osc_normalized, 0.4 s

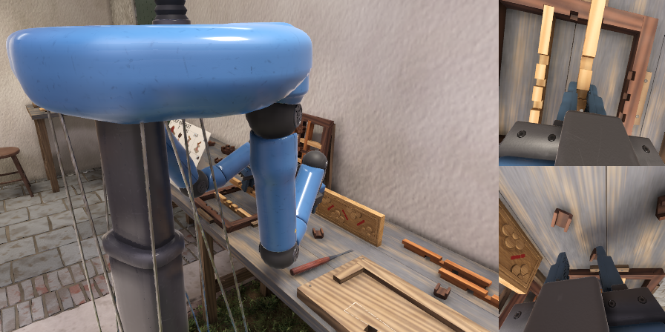R 471 -144 106, 26 20 -94, -89 42 -16, 44. L 608 177 77, 17 35 -92, 90 -43 1, 17. Base. Camera -597 -564 714, 80 48 -36, 51 -86 -1

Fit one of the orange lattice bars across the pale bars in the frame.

[-0.101, -0.607, 0.027, -0.068, -0.044, -0.006, 0.05, 0.036, -0.034, -0.141, 0.009, 0.016, 0.007, 0.99, 0.000, 0.000, 0.000]
